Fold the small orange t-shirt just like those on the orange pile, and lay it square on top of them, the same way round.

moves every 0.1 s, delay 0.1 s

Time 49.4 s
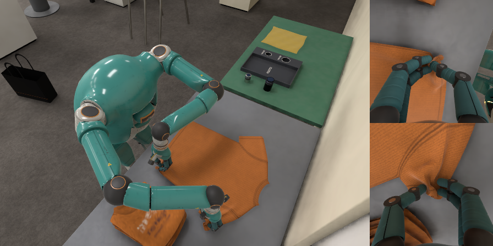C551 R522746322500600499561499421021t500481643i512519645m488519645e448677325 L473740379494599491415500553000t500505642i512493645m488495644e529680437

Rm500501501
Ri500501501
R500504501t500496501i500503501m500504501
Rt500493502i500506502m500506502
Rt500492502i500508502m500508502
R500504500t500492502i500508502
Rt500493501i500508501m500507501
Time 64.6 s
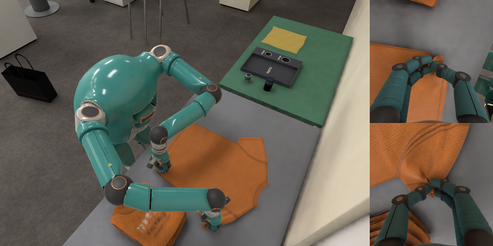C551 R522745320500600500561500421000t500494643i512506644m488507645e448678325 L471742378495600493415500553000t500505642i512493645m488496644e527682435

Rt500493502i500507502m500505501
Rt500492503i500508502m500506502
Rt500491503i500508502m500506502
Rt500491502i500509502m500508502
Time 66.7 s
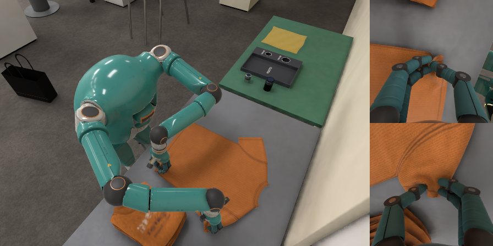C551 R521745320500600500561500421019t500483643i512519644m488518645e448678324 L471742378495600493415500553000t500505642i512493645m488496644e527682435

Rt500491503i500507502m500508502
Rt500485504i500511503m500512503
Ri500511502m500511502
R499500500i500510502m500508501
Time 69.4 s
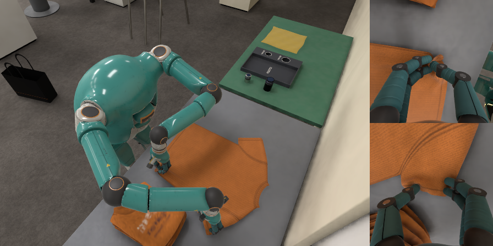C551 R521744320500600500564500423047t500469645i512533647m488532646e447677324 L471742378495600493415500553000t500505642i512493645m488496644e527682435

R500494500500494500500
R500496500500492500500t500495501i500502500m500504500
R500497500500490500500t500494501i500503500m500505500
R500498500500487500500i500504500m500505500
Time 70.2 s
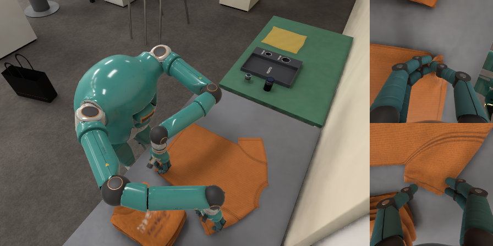C551 R521740320500600500582500442055t500464646i512535646m488535646e447676324 L471742378495600493415500553000t500505642i512493645m488496644e527682435

R501498500500483500500t500501500i500499500m500499500
R501498499500483500500
R501498499500482500500e502497501
R500498499500482500500
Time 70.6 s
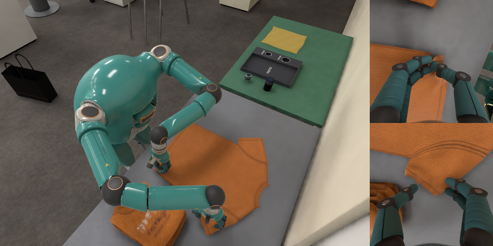C551 R521739320500600500595500468054t500464646i512535647m488535646e447676324 L471742378495600493415500553000t500505642i512493645m488496644e527682435

R501498500500482499500t500501500
R501499499500481500500i500499500m500499500
R501499499500481500500
R501499499500482500500t500504499i500497500m500497500
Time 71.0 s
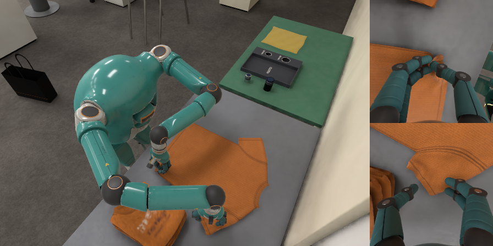C551 R521739320500600500600500495053t500465646i512535647m488535646e447676324 L471742378495600493415500553000t500505642i512493645m488496644e527682435

R500499499500482500500t500501500i500498500m500498500
R501499499500482500500t500504500i500497500m500498500
R501499499500482500500t500501500i500499500m500499500
R501499499500482500500t500499500e501497501
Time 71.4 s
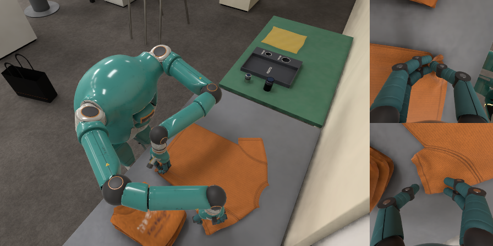C551 R522738319500600500598500519049t500467645i512533647m488533646e448676324 L471742378495600493415500553000t500505642i512493645m488496644e527682435

R501499499500483499500t500499500
R501499499500483499500
R501499499500484500500t500501500
R502499499500485500500i500499500m500499500
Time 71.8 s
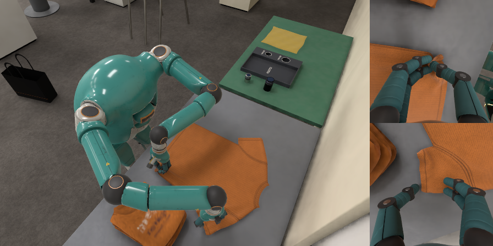C551 R522738319500600500588500547048t500467645i512532647m488532646e448675324 L471742378495600493415500553000t500505642i512493645m488496644e527682435

R502500499500485500500
R501500498500485500500
R501500498500486500500m500499500
R501500499500488500500
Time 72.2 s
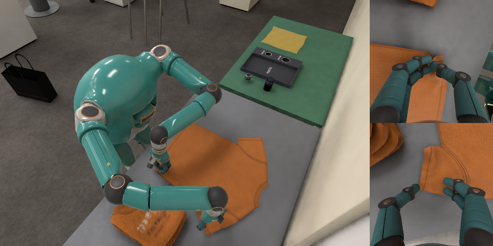C551 R523738318500600500576500565047t500468645i512531647m488532646e449676325 L471742378495600493415500553000t500505642i512493645m488496644e527682435

R501500500500488500500
R501500499499489500500t500504499i500497499m500497499
R501500499499490500500t500501500i500499500m500499500
R501500499500491500500
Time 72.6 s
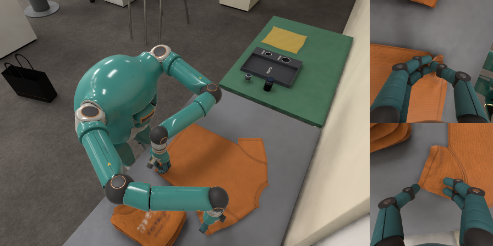C551 R523737318500600500563500578045t500468645i512531646m488531646e449676325 L471742378495600493415500553000t500505642i512493645m488496644e527682435

R501500499500492500500
R500500500500495500500
hold
hold
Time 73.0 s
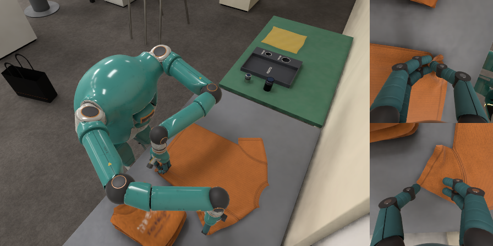C551 R524737318500600500554500584044t500469645i512530647m488530646e450677325 L471742378495600493415500553000t500505642i512493645m488496644e527682435

hold
R500503500
R501505500500499500500
R501507500500498500500e501499501
R501508500500498499500
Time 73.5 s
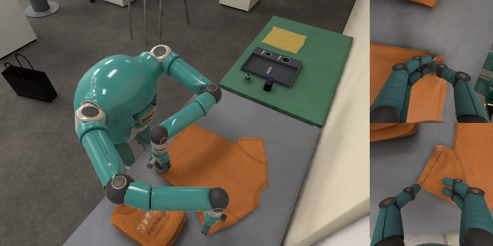C551 R524739318500600500553500585044t500469645i512530647m488530646e450677325 L471742378495600493415500553000t500505642i512493645m488496644e527682435

R501508500500498499500
R501510500
R502508500500499500500
R501506500500499500500
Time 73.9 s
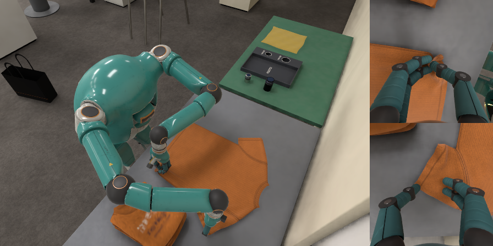C551 R524742318500600500551500586044t500469645i512530647m488530646e450678326 L471742378495600493415500553000t500505642i512493645m488496644e527682435

R500503500500499500500
hold
hold
R500501500
R500502500
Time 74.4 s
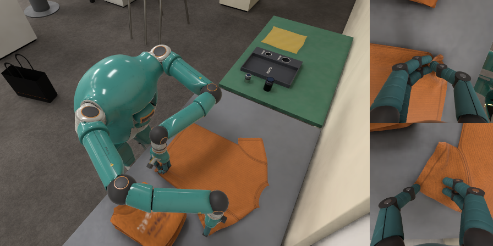C551 R524744318500600500550500587044t500469645i512530647m488530646e450679326 L471742378495600493415500553000t500505642i512493645m488496644e527682435

R500503500
R500504500
R500504500
R500504501
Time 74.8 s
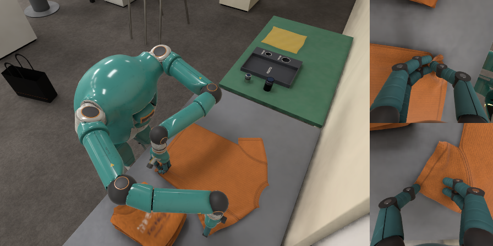C551 R524745318500600500550500587044t500469645i512530647m488530646e450680326 L471742378495600493415500553000t500505642i512493645m488496644e527682435

R500504501
R500505500
R500504500
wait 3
R500504501t500503500i500498500m500498500
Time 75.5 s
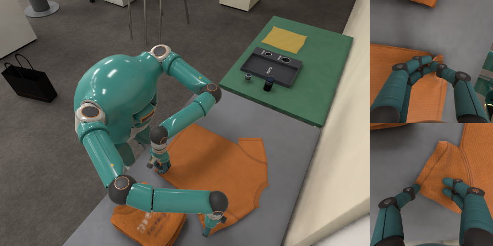C551 R524745318500600500550500587044t500469645i512530646m488530646e450680326 L471742378495600493415500553000t500505642i512493645m488496644e527682435

Rt500509498i500493499m500493499
R501504502t500518495i500486497m500486497
R501504503t500526490i500479494m500479494
R501503502t500523491i500481494m500481494
R501502502t500512496i500488497m500488497
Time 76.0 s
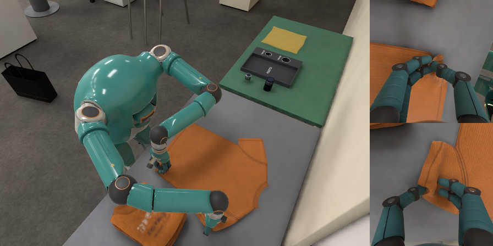C551 R525746319500600500549500587016t500485641i512518644m488518644e451680326 L471742378495600493415500553000t500505642i512493645m488496644e527682435

R501502502t500502502i500495500m500496500
R501502502t500497504i500500502m500500502
R501503502t500496504i500501502m500501502
R502504502t500495504i500503503m500503503
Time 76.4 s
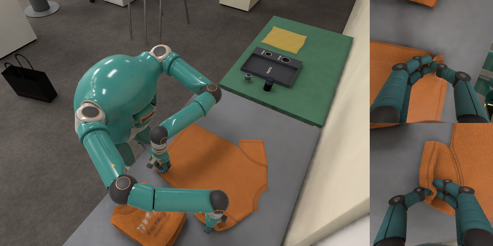C551 R525746319500600500550500587000t500493639i512509642m488509642e451680326 L471742378495600493415500553000t500505642i512493645m488496644e527682435

R502504502
R501504502t500496503
R501505502t500500501i500501501m500500501
R501505503i500500501
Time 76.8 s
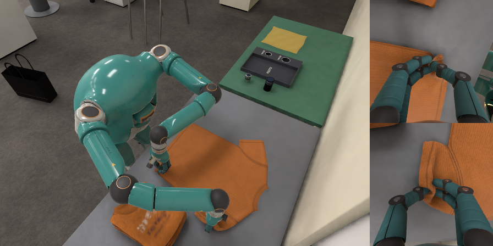C551 R526746320500600500550500587003t500490642i512510644m488510644e452680327 L471742378495600493415500553000t500505642i512493645m488496644e527682435

R501505503t500506498i500496499m500495499
R501504503t500510496i500493498m500492498
R501504503t500517492i500488495m500487495
R501504503t500517492i500488495m500487495
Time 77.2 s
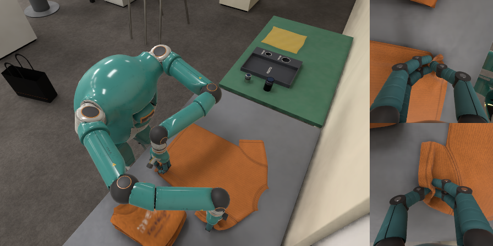C551 R526746321500600500550500587000t500492642i512507643m488508644e452680327 L471742378495600493415500553000t500505642i512493645m488496644e527682435

R501504503t500518490i500487494m500486494
R502504503t500518490i500486494
Rm500485493
hold
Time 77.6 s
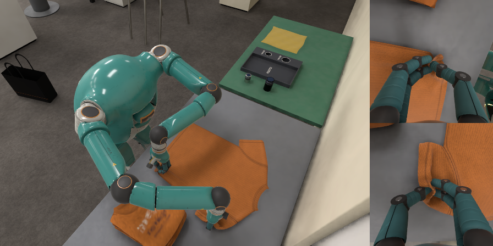C551 R527746322500600500550500587000t500493642i512506643m488507644e452680327 L471742378495600493415500553000t500505642i512493645m488496644e527682435

R500504501t500519489
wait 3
R500501501 L500500500499500501500
R500499501 L500500500498501502500
R501496502 L501499500497501502500
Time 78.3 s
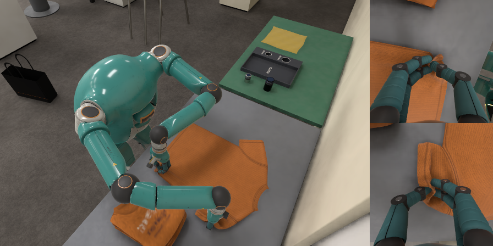C551 R527746322500600500550500587000t500493642i512506644m488507644e453680327 L471742378494599492415500553000t500505642i512493645m488496644e527682435

R501493502i500486493 L501499500497500502500
R502492503500499500500 L500498501497500502500
R502492503 L500498501497500502500
R503491503 L501498501496500502500
